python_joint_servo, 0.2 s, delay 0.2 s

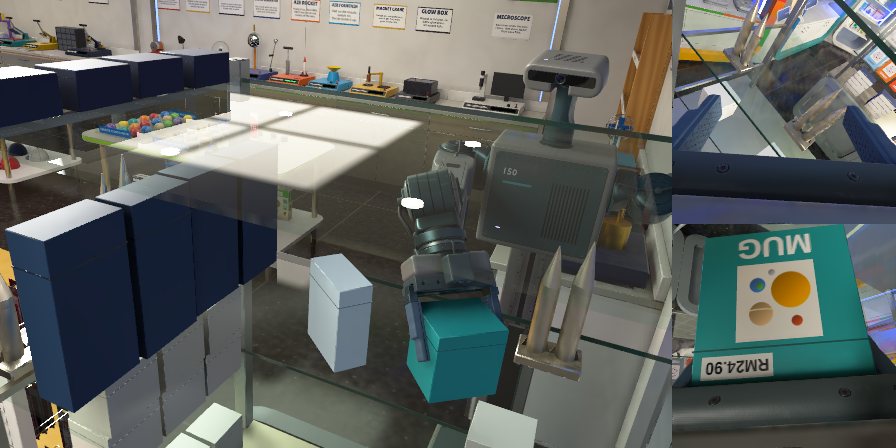R joints 90 -10 27 20 -79 -27, 914 -21 74, 52 43 -73, -64 77 0, 94. L joints 35 103 101 -113 67 65, 504 695 274, 81 47 -36, 59 -69 43, 110. Torso joints 937. Camera 1505 61 486, -84 -38 -40, -43 90 5
right.servo_j([1.566, -0.171, 0.474, 0.351, -1.372, -0.468])
right.gripper.move(0.094)
left.servo_j([0.618, 1.797, 1.755, -1.977, 1.169, 1.138])
left.gripper.move(0.110)
torso.move(0.937)

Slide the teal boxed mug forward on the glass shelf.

right.servo_j([1.455, -0.175, 0.732, 0.278, -1.496, -0.366])
right.gripper.move(0.084)
left.servo_j([0.624, 1.792, 1.757, -1.980, 1.175, 1.136])
